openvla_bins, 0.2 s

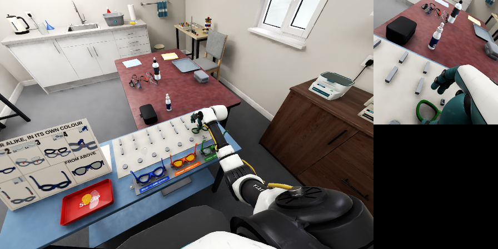R 54 4 860, -22 68 70, -35 -73 59, 54, tips 15 12 124, 24 81 126, 7 81 125, -10 40 66, -21 39 60. Base. Head -23 47. Camera 714, -1 -68 -74

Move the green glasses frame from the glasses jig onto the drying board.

126 128 126 128 128 128 143 128 128 128 128 128 128 128 128 128 128 128 128 128 128 128 128 168 115 128 128
